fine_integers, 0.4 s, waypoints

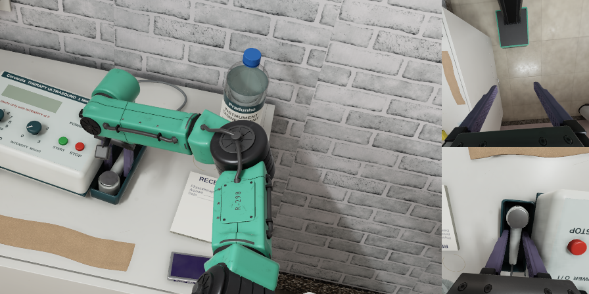R 340 -600 22, 0 0 -100, 99 -15 0, 31. L 391 -7 306, 0 0 -100, 0 100 0, 80. Camera 101 235 1242, 3 -61 -79, -98 -18 10
33979,-59972,2237,-23800,-20479,-44,3062,39070,-708,30636,-10,-31397,-30,8000

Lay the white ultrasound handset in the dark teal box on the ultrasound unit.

33998,-59967,2221,-23804,-20483,-46,3570,39086,-759,30633,-12,-31406,-19,8000
